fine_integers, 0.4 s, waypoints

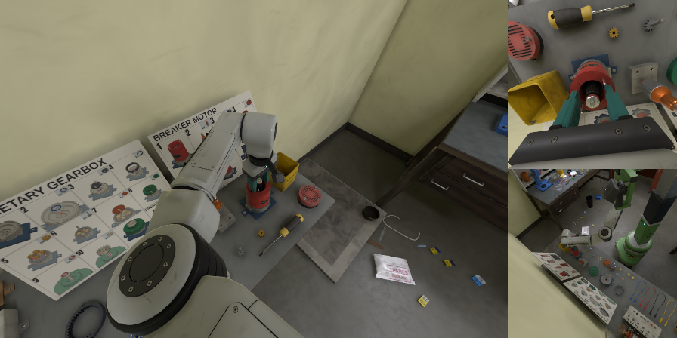R 852 135 144, 0 0 -100, -58 82 0, 46. Base. Head -6 52. Camera 517 187 650, 61 -6 -79, -10 -99 0
85248,13544,14361,-9545,29929,-18,4566,0,0,0,-1040,9078

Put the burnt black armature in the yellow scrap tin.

85270,13556,14333,-9542,29917,-12,0,6,-15,-3,-1044,9078
